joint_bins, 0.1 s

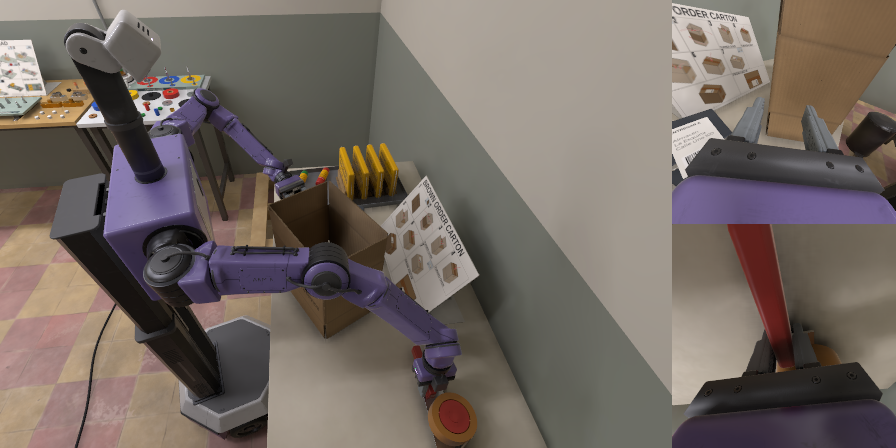R joints 96 17 -22 50 29 -53 86, 560 -536 24, -3 -16 -99, 98 -20 0, 26. L joints 91 70 52 118 35 -37 46, 428 100 191, 23 -96 -14, -97 -24 -1, 54. Torso joints 810. Base. Camera 217 -708 961, 26 64 -72, 93 -37 1

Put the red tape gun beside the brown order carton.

133 127 127 132 127 127 128 0 128 128 128 128 128 128 128 146 128 128 128 128
